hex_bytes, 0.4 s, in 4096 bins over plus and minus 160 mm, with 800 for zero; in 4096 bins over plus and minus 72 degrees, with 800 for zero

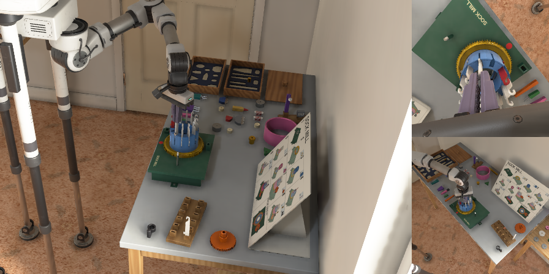R -46 1075 1560, 0 100 1, -78 0 63, 4. Base. Camera 1272, 3 59 80, 100 -5 0

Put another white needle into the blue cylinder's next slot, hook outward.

80280287C800800800FFF800800800
